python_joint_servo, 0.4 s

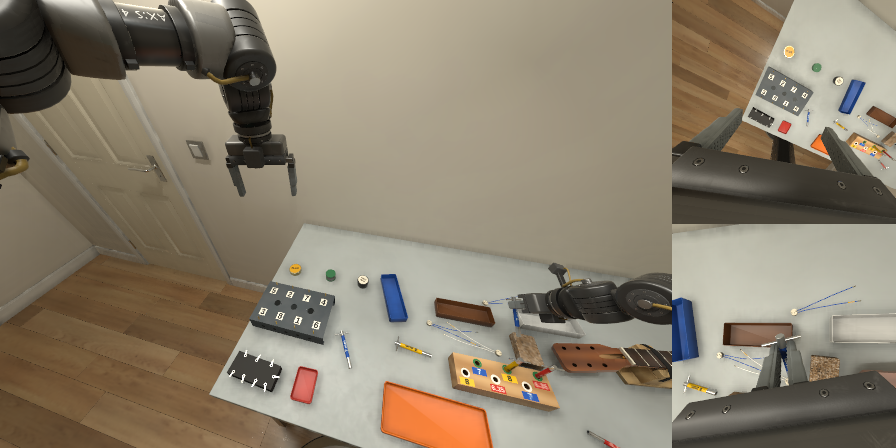R joints 70 83 -99 105 -35 -13 105, 466 -539 149, 46 7 -88, 1 -100 -8, 10. L joints 129 8 -124 75 -75 44 151, 586 148 477, 0 0 -100, 0 -100 0, 110. Torso joints 854. Base. Camera 135 -2 759, 76 -2 -65, -2 -100 0
right.servo_j([1.227, 1.451, -1.724, 1.827, -0.606, -0.227, 1.827])
right.gripper.move(0.010)
left.servo_j([2.253, 0.140, -2.166, 1.314, -1.301, 0.770, 2.643])
left.gripper.move(0.110)
torso.move(0.854)
base.move(0.000, 0.000, 0.000)

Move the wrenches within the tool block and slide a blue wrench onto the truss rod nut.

right.servo_j([1.226, 1.447, -1.701, 1.594, -0.795, -0.077, 1.783])
right.gripper.move(0.000)
